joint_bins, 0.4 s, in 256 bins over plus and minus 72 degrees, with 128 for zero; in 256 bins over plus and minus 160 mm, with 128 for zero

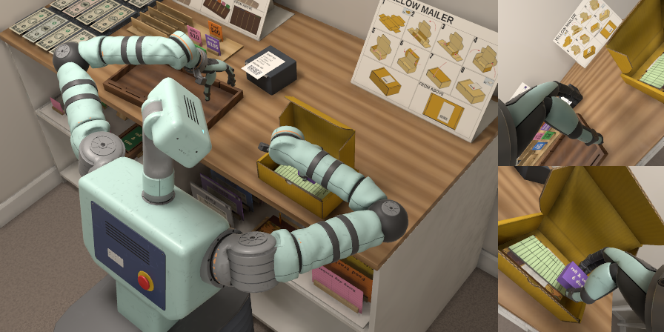R joints 84 49 -60 124 93 -123 131, 489 -76 910, 0 -1 -100, 100 -4 0, 32, tips 13 16 104, 18 60 105, 3 60 105. L joints 97 88 -59 126 108 -92 86, 491 225 1032, -1 0 -100, -99 12 1, 70, tips 13 2 105, 18 -81 105, 4 -80 105. Torso joints 166. Base. Camera -467 -837 2230, 48 49 -72, 65 -75 -8

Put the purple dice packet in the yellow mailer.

133 114 124 114 125 128 129 53 128 127 128 128 128 128 128 129 128 128 128 128 128 128 128 128 223 128 128 128 128 128 128 128 128 128 128 128 128 128
